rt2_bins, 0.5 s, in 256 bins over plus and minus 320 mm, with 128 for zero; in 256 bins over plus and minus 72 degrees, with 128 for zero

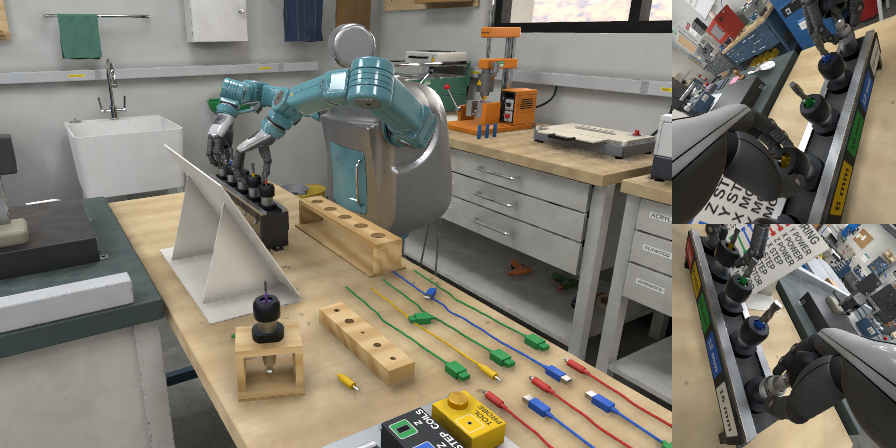R 464 -209 149, -1 -1 -100, 81 58 -1, 27, tips 15 26 124, 24 68 126, 6 69 127. L 464 49 151, 0 0 -100, -82 57 0, 33, tips 15 -23 124, 23 -71 125, 6 -71 125. Base. Camera 964 1361 521, -47 -82 -34, -87 50 0

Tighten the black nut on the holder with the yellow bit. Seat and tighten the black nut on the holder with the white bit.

0 128 129 128 128 128 49 187 128 128 128 128 128 128 128 128 128 128 128 128 128 128 49 208 128 128 128 128 128 128 128 128 128 128 128 128
